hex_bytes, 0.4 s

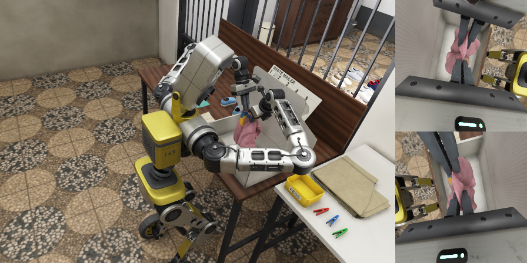R 322 780 1034, -19 89 41, 87 -4 49, 8. L 291 752 1084, 26 89 -37, -86 5 -50, 3. Base. Camera 1824, 5 64 76, 100 -8 0

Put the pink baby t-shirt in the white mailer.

7BC8006B47AB5B47D7ECB8867F67F77ABB4B7D3F33800800800
